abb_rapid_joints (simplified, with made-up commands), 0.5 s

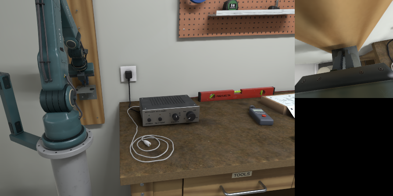R joints -31 6 142 -4 -8 -6, 332 221 1005, 51 39 -77, 61 -79 0, 9. Camera -396 -538 1271, 82 46 -34, 48 -88 -3
MoveAbsJ [-30.7,6.1,141.7,-4.3,-7.5,-5.7], v10, fine, tool0;
g_MoveTo 9.2;

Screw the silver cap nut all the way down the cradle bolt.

MoveAbsJ [-51.7,9.7,138.5,26.0,0.2,35.7], v300, fine, tool0;
g_MoveTo 7.9;
